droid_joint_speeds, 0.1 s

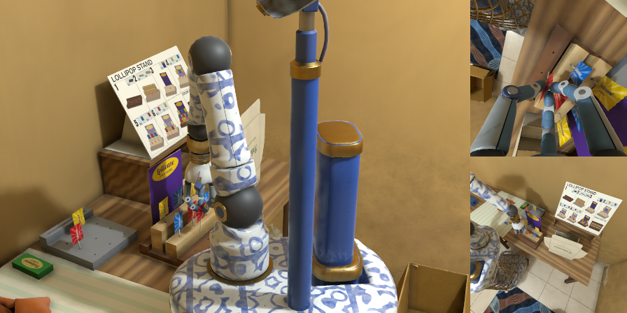R joints 55 13 -22 134 13 33 -53, 170 -307 160, 3 -1 -100, 83 -56 3, 7, tips 0 -14 147, 8 6 145, -9 6 145. Torso joints 559. Base. Camera 152 1219 1038, -5 -90 -43, -100 6 0

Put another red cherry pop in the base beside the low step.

[0.55, 0.42, 0.04, -0.46, 0.23, 0.11, -0.65, 1.00, 0.000, 0.000, 0.000, 0.000, 0.000, 0.000, 0.000, 0.000, 0.000, 0.000, 0.000, 0.000, 0.00]
